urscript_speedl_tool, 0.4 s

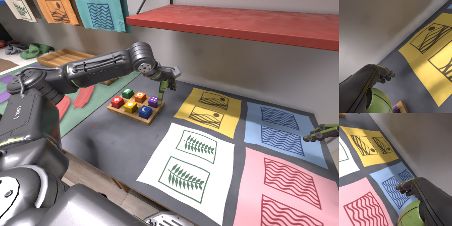R 371 297 144, 0 100 -1, 0 1 100, 96, tips 15 -12 123, 21 106 124, 4 106 125, -13 107 122, -28 104 102. L -11 355 463, 0 100 0, -51 0 -86, 96, tips 15 12 123, 21 -106 124, 4 -106 126, -13 -107 122, -28 -105 102. Base. Head 25 45. Camera 426, 0 71 71, 100 0 0

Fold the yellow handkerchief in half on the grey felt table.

speedl(in_tool([0.013, 0.028, 0.016, 0.00, 0.00, 0.03]), a=5) # right
rq_move(0) # right
set_thumb([0.000, 0.014, 0.004]) # right
set_index([0.000, -0.009, 0.003]) # right
set_middle([0.000, -0.009, 0.000]) # right
set_ring([0.000, -0.010, 0.000]) # right
set_little([0.000, -0.005, 0.001]) # right
speedl(in_tool([0.010, -0.009, 0.003, 0.00, 0.00, 0.02]), a=5) # left
rq_move(0) # left
set_thumb([0.001, -0.010, 0.001]) # left
set_index([0.000, 0.010, 0.002]) # left
set_middle([0.000, 0.011, -0.002]) # left
set_ring([0.000, 0.011, 0.000]) # left
set_little([-0.001, 0.006, 0.005]) # left
set_base([0.000, 0.000, 0.000])
set_head([0.00, 0.00])
